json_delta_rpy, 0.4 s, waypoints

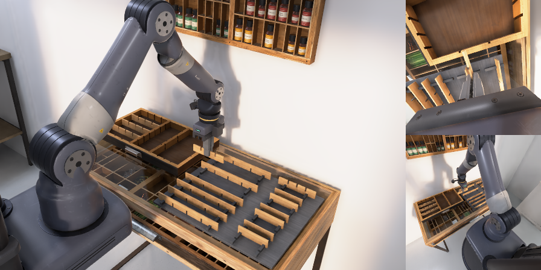R 555 -45 67, 0 -1 -100, 100 -1 0, 3. Base. Camera -343 -670 780, 70 50 -51, 60 -80 3

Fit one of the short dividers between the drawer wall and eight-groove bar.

{"arm": {"position": {"x": -10.7, "y": 87.0, "z": -1.4}, "rotation": {"roll": 0.3, "pitch": 0.0, "yaw": 0.0}, "grip": 0.00}, "base": {"forward": 0.0, "left": -0.1, "turn_left": 0.0}}
